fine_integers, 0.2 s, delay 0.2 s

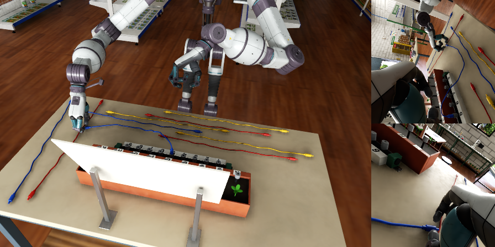R 789 -440 11, 1 1 -100, 99 12 1, 10, tips 24 37 133, 26 79 135, 9 55 93. L 690 13 245, 62 17 -77, -27 96 0, 13, tips 24 -35 133, 26 -82 135, 9 -55 93. Base. Camera 1590 176 861, -74 -13 -66, -20 98 4
78896,-44027,1075,20839,23497,149,957,2399,3699,13336,2602,7928,13522,861,5464,9303,68988,1344,24535,-3331,24242,1151,1286,2437,-3489,13350,2577,-8170,13519,862,-5459,9292,0,0,0

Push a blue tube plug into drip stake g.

78931,-44057,281,20841,23497,148,986,2426,3683,13267,2591,7969,13577,858,5466,9252,68994,1340,24525,-3332,24242,1148,1286,2429,-3437,13339,2573,-8189,13558,863,-5464,9249,-5,10,-1
